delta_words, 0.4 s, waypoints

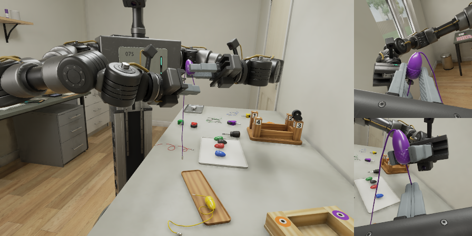R 49 86 577, 79 12 60, 57 -52 -64, 0. L 43 38 609, -96 -1 -26, -23 53 81, 23. Base. Camera 406, 1 28 96, 100 -3 0

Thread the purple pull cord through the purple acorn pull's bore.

R right 2 down 5 near 3 tipaway 0 open 15 L right 0 close 23
